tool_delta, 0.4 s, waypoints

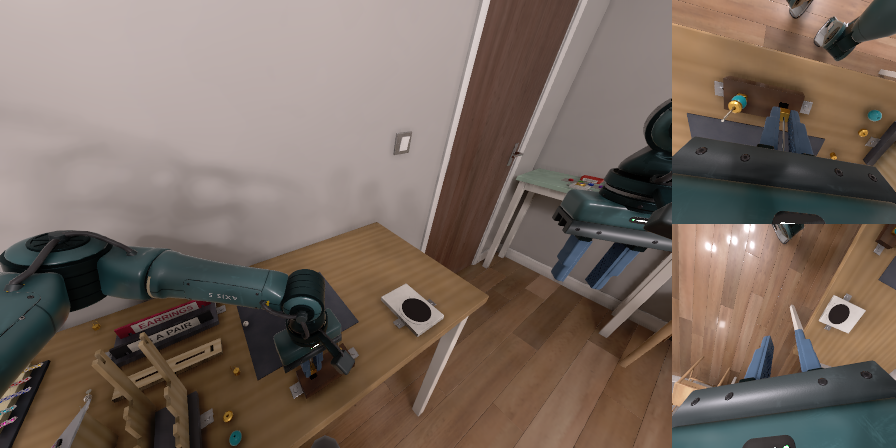R 360 236 245, 0 100 1, -92 -1 38, 31. L -49 478 238, 0 100 1, -85 0 -52, 13. Base. Camera 536, 0 52 86, 100 0 0

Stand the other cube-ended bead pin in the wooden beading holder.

R500500500500500500501 L500500503500500500495 B500500500
